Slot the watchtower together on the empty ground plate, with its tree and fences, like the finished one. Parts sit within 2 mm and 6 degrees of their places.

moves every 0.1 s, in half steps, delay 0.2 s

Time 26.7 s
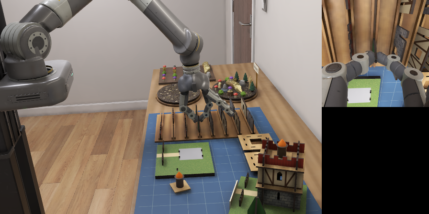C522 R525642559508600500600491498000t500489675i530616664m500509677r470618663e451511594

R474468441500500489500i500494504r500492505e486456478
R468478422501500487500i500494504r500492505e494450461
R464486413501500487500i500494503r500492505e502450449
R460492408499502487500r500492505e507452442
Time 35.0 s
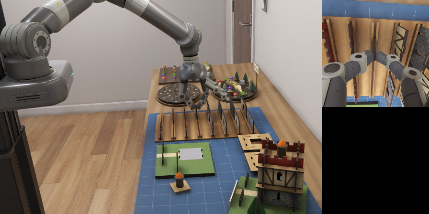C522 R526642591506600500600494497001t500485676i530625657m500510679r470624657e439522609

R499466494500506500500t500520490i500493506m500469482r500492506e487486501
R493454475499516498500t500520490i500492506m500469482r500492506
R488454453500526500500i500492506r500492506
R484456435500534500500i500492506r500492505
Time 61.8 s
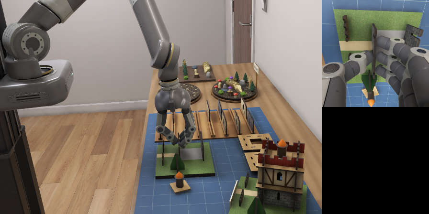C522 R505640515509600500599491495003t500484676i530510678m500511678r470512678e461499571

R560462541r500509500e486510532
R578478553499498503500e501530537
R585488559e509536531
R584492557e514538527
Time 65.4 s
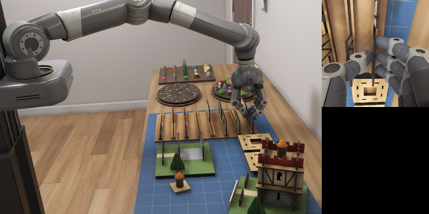C522 R574642564507600500600493497003t500484676i530510678m500511678r470510678e477540577

R500466500500506500500t500517493i500490497m500491497r500495497
R497452499500514500500t500523489i500487495m500488496r500491495e490482511
R493444494500524500500t500521490i500489495
R485442485499530498500i500489495r500489495
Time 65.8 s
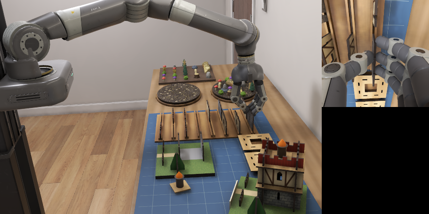C522 R574638564507600500600493495000t500486675i530509678m500509677r470510678e476538577

R475444474499532498500
R464452463499534498500
R460460459499534498500m500489495
R458468455497534499500
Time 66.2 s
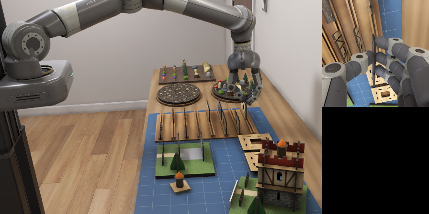C522 R569625559508600498595491471000t500487675i530508678m500509678r470509677e472531581

R455474452497534499500
R453480453497534499500e477482521
R452482451497534499500e478486520
R454486450497534499500e481488517
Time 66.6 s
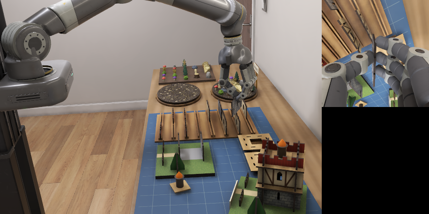C522 R560618549509599495584489447000t500487675i530508678m500509677r470509677e465522586

R453488448497534499500e484490514
R451492449497532499500e486494513
R452494451498532501500e488498512
R451496449498534501500
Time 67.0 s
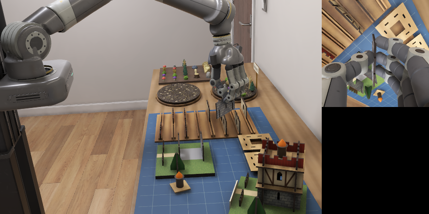C522 R549615538509599491567487427000t500487675i530508678m500509677r470509677e461519590

R451500449497534499500
R451502449496534500500
R451504449496534502500
R454508450498534501500
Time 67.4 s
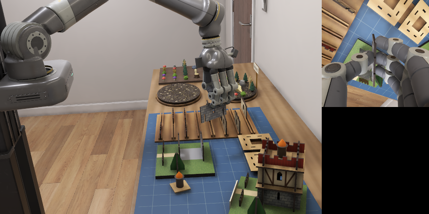C522 R538614526507599488546486412000t500487675i530508678m500509677r470509677e458518592

R453510448497534499500e503518507
R452514451496532500500
R454520455496532502500
R463526461498530501500
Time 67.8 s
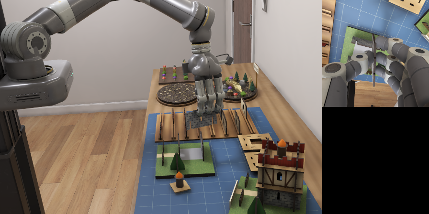C522 R528616515504599484522484404000t500487675i530508678m500509677r470509677e458520593

R473530468498524501500
R484526483498516501500
R493522494498512501500
R497516497
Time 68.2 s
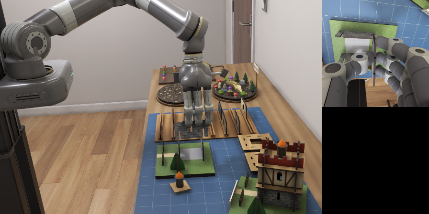C522 R520622507500598482502482402000t500487675i530508678m500509677r470509677e461526593

R499510498
hold
hold
hold
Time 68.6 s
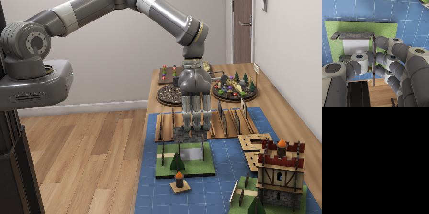C522 R520625506499598482498482402000t500487675i530508678m500509677r470509677e462529593

hold
R502502499500504500500
R501506497502506499500t500519491m500488495
R501510497
R500510500
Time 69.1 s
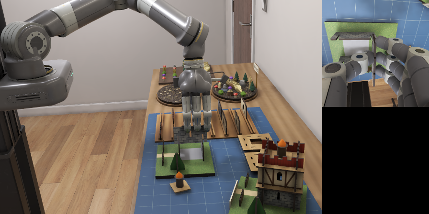C522 R520625506499598482497482402000t500487675i530508678m500509677r470509677e462529593

R500510500
R500510500
R499512498e502514504
R500516500
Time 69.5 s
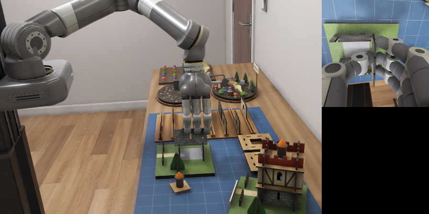C522 R520628506499598482495482402000t500487675i530508678m500508677r470509677e463530593

R500520500
R502522499501500497500i500488495r500491497
R502524499
R500524500
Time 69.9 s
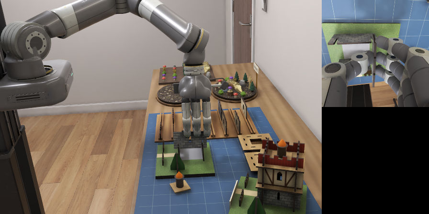C522 R520631506499598482495482402000t500487675i530508678m500508677r470509677e463533593

R500524500502500499500
R502522499
R502514499502500499500
R500508500502500499500
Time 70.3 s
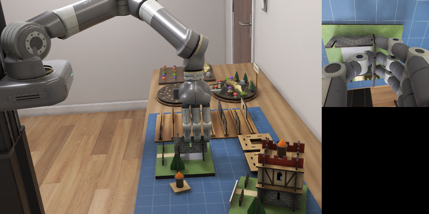C522 R520634506499599483495483402000t500487675i530508678m500508677r470509677e464534593

R500504500
hold
hold
R501508497504500500500
R500512496508500499500
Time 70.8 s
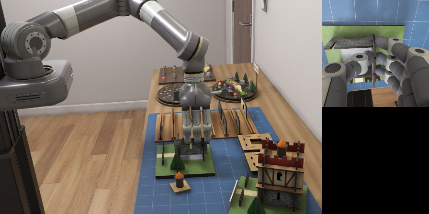C522 R520636506500599484495484401000t500487675i530508678m500508677r470509678e465535592

R500518496508500499500
R501520497508500499500
R501522497508500499500
R501522497507500501500
